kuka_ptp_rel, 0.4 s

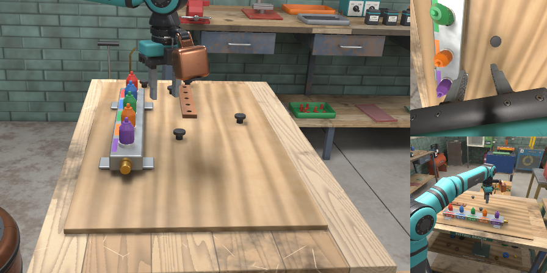R joints 15 12 82 0 87 49, 754 -187 148, -1 0 -100, 90 45 -1, 45. Camera 789 -1309 525, 5 92 -40, 100 -4 5

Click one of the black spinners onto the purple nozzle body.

PTP_REL {A1 -2.81, A2 1.85, A3 2.78, A4 0.17, A5 -4.41, A6 -32.82}
